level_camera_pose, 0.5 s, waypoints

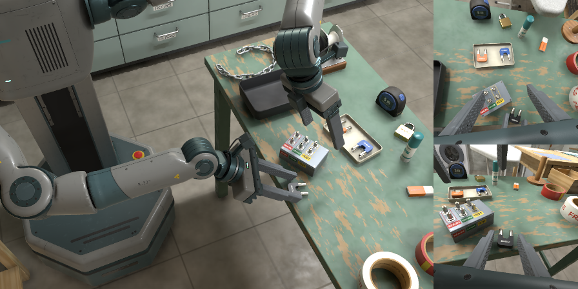R 179 884 541, 84 54 6, 7 0 -100, 51. L 240 773 622, 37 93 -1, 52 -21 -83, 94. Camera 905, 0 80 60, 100 0 0
R545721385584554506507500400051 L560693405537593499552479417094

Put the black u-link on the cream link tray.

R532707384584554506507500400091 L553698395517598505591487461065
